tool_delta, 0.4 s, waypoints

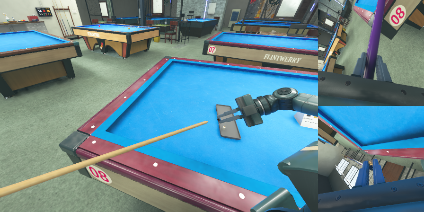R 246 352 400, -85 52 11, 31 65 -70, 10. L -652 376 31, 32 38 87, 21 87 -45, 23. Base. Head -24 36. Camera 555, 0 59 81, 100 0 0

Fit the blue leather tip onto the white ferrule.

R568511487476536476490 L500499499500499501477 E500500
